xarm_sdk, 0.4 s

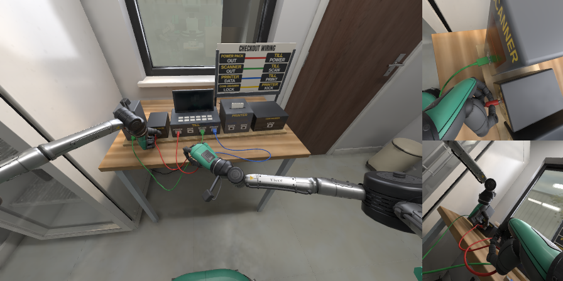R 523 42 853, 53 51 -67, 48 47 74, 0, tips 17 38 107, 19 51 109, 7 45 64, -10 43 56, -22 42 51. L 670 182 840, 55 -58 -60, 0 -71 70, 0, tips 15 -36 105, 19 -56 108, 7 -45 63, -10 -43 56, -22 -42 51. Base. Head -6 34. Camera 150 -8 1283, 73 -8 -68, -10 -100 1
right.set_servo_cartesian([522.9, 42.1, 853.3, 132.2, 0.2, 134.0])
right.set_gripper_position(0)
right.move_thumb(17.3, 38.3, 107.4)
right.move_index(19.1, 51.1, 108.6)
right.move_middle(6.9, 45.3, 63.6)
right.move_ring(-10.4, 43.2, 56.3)
right.move_little(-21.6, 41.5, 51.2)
left.set_servo_cartesian([670.1, 181.8, 839.7, 130.5, -23.0, 25.0])
left.set_gripper_position(0)
left.move_thumb(15.4, -36.3, 104.7)
left.move_index(18.8, -56.0, 107.8)
left.move_middle(6.5, -45.3, 62.6)
left.move_ring(-10.2, -43.2, 56.0)
left.move_little(-21.9, -42.2, 50.9)
base.move(0.0, 0.0, 0.0)
head.move(-5.7, 34.5)

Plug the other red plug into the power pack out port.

right.set_servo_cartesian([523.8, 41.9, 852.6, 132.2, 0.1, 134.1])
right.move_thumb(18.3, 44.5, 104.2)
right.move_index(20.2, 46.0, 105.4)
right.move_middle(6.9, 45.4, 63.7)
right.move_ring(-10.6, 43.3, 56.0)
right.move_little(-21.1, 41.5, 51.5)
left.set_servo_cartesian([676.4, 180.0, 842.2, 130.3, -23.2, 24.8])
left.set_gripper_position(2)
left.move_thumb(19.4, -54.7, 94.7)
left.move_index(22.6, -36.8, 95.2)
left.move_middle(6.6, -44.5, 63.2)
left.move_ring(-10.3, -43.4, 55.8)
left.move_little(-21.5, -42.2, 50.8)
base.move(0.1, -0.1, 0.0)
head.move(-5.8, 34.5)
